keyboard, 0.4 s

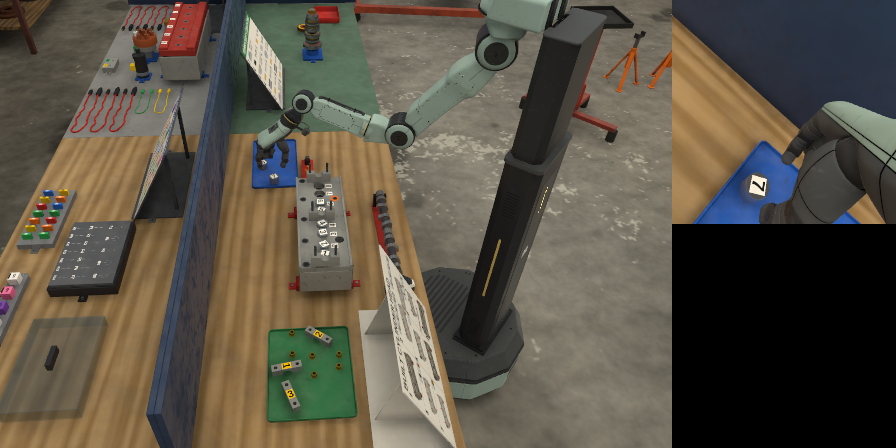R -206 1176 1607, 0 100 0, -98 0 -21, 34, tips 19 19 149, 20 93 150, 7 52 90, -14 48 80. Base. Camera 1247, 1 67 74, 100 -2 0

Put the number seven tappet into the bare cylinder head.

> f3 s2 x1 thumb 0 2 0 index 0 -2 0
